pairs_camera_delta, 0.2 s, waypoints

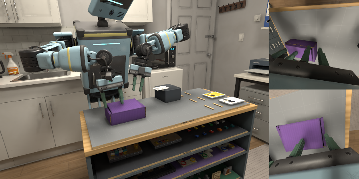R -96 64 726, 17 97 18, -90 22 -38, 68. L 13 -3 831, -16 99 0, 97 16 17, 25. Base. Camera 343, -5 -96 -28

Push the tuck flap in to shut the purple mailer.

R: position x=+2 y=+6 z=+3 rotation rx=-3.3 ry=-2.5 rz=+6.5 | L: position x=+11 y=-1 z=+9 rotation rx=+4.1 ry=-0.9 rz=-6.9 grip=+4 | base forward=+0 left=+0 turn_left=+0.0
